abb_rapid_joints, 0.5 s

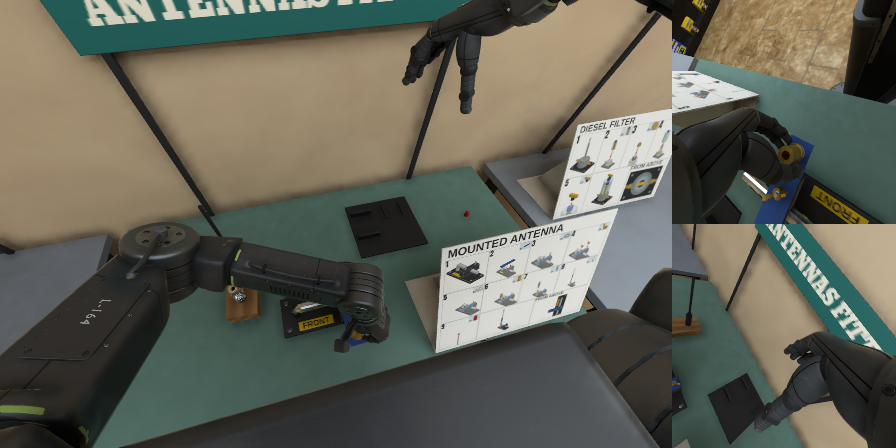R joints 141 70 -110 120 -77 72 -154, 440 -243 518, 0 1 -100, 91 42 0, 81, tips 13 -10 103, 18 89 104, 3 90 105, -11 90 102, -24 88 86. L joints 65 0 -108 108 62 -71 -4, 239 -98 118, 19 38 -90, 41 80 43, 29, tips 13 -19 105, 20 -60 106, 5 -60 106, -9 -34 56, -18 -33 50. Torso joints 910. Base. Head -14 55. Camera 124 -20 709, 56 -14 -82, -24 -97 0
T_ROB_R: MoveAbsJ [140.9,70.4,-110.4,119.8,-77.1,72.1,-154.3], vmax, fine, tool0;
T_ROB_R: g_MoveTo 80.6;
T_ROB_R: Set_thumb [12.6,-10.4,103.3];
T_ROB_R: Set_index [17.8,89.0,104.3];
T_ROB_R: Set_middle [3.3,89.6,105.3];
T_ROB_R: Set_ring [-10.5,89.9,102.2];
T_ROB_R: Set_little [-23.7,87.9,85.8];
T_ROB_L: MoveAbsJ [65.2,-0.1,-107.5,107.6,61.6,-70.6,-3.8], vmax, fine, tool0;
T_ROB_L: g_MoveTo 28.7;
T_ROB_L: Set_thumb [12.8,-18.7,104.8];
T_ROB_L: Set_index [20.3,-59.9,105.7];
T_ROB_L: Set_middle [5.0,-60.0,105.5];
T_ROB_L: Set_ring [-8.6,-33.5,55.7];
T_ROB_L: Set_little [-17.7,-33.0,50.1];
Set_torso [909.6];
Set_base [0.0,0.0,0.0];
Set_head [-13.9,54.9];

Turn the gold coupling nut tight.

T_ROB_R: MoveAbsJ [140.8,70.6,-110.4,119.9,-77.2,72.1,-154.3], vmax, fine, tool0;
T_ROB_R: Set_thumb [12.5,-10.3,103.3];
T_ROB_L: MoveAbsJ [68.2,0.1,-111.8,111.9,48.9,-76.7,78.0], vmax, fine, tool0;
T_ROB_L: Set_middle [5.0,-59.8,105.6];
T_ROB_L: Set_ring [-8.7,-33.4,55.6];
T_ROB_L: Set_little [-17.4,-33.1,50.4];
